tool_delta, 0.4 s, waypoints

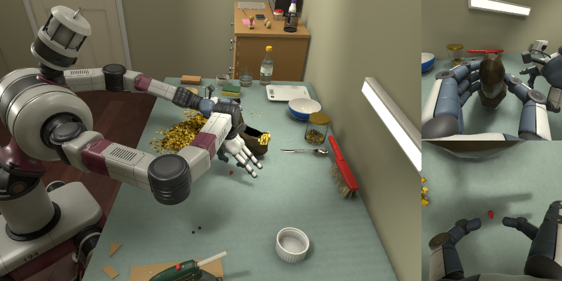R 85 749 868, 14 98 11, 83 -5 -56, 35, tips 0 -27 129, 23 101 131, 0 25 130, -23 103 129. L 98 641 1021, 89 11 -43, -44 1 -90, 40, tips 0 31 145, 23 -26 146, 0 -27 147, -23 -27 146. Camera 791, 0 60 80, 100 -1 0

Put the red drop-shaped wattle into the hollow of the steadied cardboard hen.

R496500506500501497501t500500500i500503497m500500500r500500501 L500500500500500500485t500494498i500502500m500504499r500503499
